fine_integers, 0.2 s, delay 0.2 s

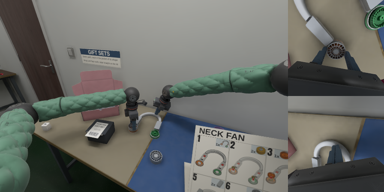R 852 235 38, 10 38 -92, 30 -89 -33, 0. L 669 334 42, 0 1 -100, -77 -63 -1, 58. Base. Camera 146 40 552, 82 34 -46, 38 -92 0
85223,23520,3805,-27352,-3975,-2272,0,66857,33368,4226,-28311,13413,43,5845,0,0,0

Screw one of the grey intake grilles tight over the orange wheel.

85110,23609,3244,-27351,-3963,-2211,500,66851,33212,3993,-20297,23942,0,5260,-1,1,2
